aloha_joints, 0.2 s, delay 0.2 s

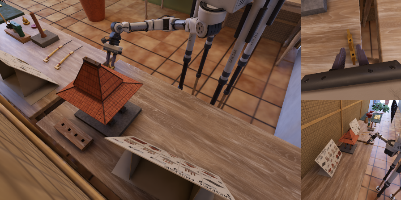R joints 107 67 -81 97 -93 71 -35, 639 -401 56, 55 19 -81, 34 -94 1, 29. Torso joints 641. Base. Camera 1051 418 776, -43 -45 -78, -73 69 0
[1.861, 1.165, -1.418, 1.695, -1.624, 1.238, -0.606, 0.27, 0.641, 0.000, 0.000, 0.000]

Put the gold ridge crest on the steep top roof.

[1.823, 1.135, -1.449, 1.660, -1.664, 1.194, -0.607, 0.27, 0.641, 0.000, 0.000, 0.000]
